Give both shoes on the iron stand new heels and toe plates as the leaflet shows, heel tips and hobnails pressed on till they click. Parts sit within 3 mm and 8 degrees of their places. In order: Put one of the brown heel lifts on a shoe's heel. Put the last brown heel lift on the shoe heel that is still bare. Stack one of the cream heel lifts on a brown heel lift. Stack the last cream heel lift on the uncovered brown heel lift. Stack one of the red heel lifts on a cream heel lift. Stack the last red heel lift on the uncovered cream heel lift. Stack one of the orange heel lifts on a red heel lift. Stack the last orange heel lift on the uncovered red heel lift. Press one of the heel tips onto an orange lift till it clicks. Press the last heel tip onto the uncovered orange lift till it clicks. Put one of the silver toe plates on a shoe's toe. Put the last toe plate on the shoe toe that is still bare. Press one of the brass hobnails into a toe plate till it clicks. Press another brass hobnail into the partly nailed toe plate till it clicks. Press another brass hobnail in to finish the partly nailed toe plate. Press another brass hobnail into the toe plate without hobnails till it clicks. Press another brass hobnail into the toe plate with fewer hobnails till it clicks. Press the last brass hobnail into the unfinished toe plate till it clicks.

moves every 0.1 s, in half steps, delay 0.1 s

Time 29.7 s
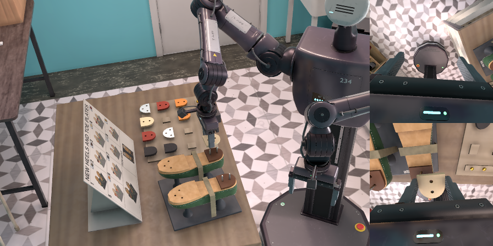C542 R500808568500600500473500596055e506709638 L572783479500600500410500543110e644704502

R509504479
R505508490
R502512496
R502514500
R502514500
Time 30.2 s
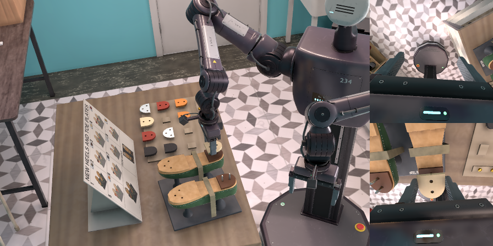C542 R501811563500600500473500596055e502711631 L572783479500600500410500543110e644703502

R502522502
R502528502
R504524502
R504516502
R504508502
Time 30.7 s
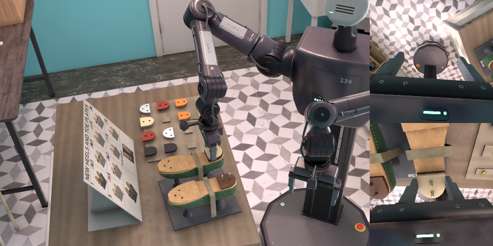C542 R501818563500600500473500596055e500714629 L572783479500600500410500543110e644703502

hold
hold
R502498502500500500511
hold
hold
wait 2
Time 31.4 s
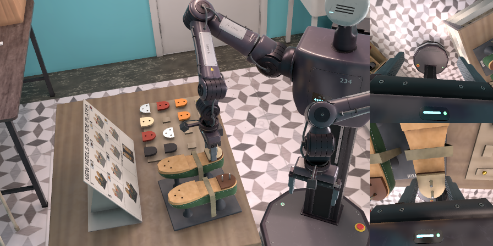C542 R501818563500600500473500596059e499714629 L572783479500600500410500543110e644703502

hold
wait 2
R502486502
R502468502500500500503
R495444510
R485430521500502500500
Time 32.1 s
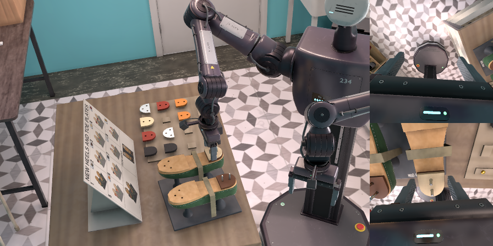C542 R501815563500600500473500596066e500713630 L572783479500600500410500543110e644703502

R463442546e541474547
R443466568500504500500e545478551
R432492580
R430514581500504500500
R430526579
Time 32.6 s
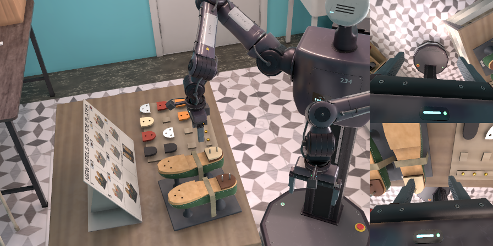C542 R489804576500600500475500597069e512707643 L572783480500600500410500543110e644703502

R432532580502504502500
R437538578
R438540578500504502500
R437542578
R437544576500504500500
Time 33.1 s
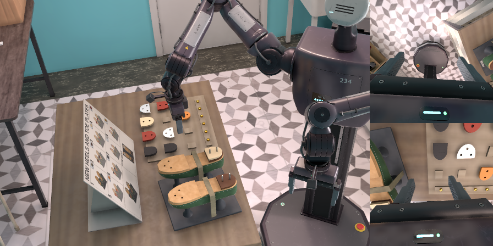C542 R470814598500600500479500598069e515707647 L572783479500600500410500543110e644704502

R439546576
R439546574502504502500
R439546574
R439546574500504502500
R439544576
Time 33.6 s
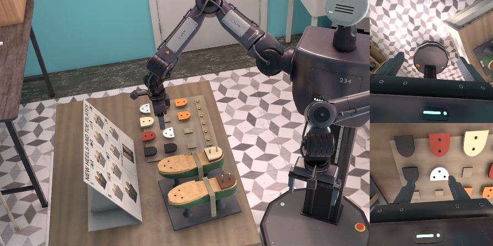C542 R452827619500600500482500598069e509713646 L572783479500600500410500543110e644703502

R441542576500504500500
R443540570
R450534563500502502500
R465522546500502502500
R480510529
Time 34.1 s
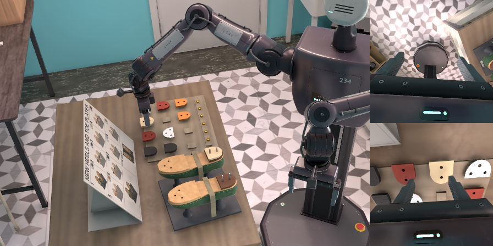C542 R435839639501600500484500599069e500725643 L572783479500600500410500543110e645703502

R493502514
hold
hold
hold
R502506500
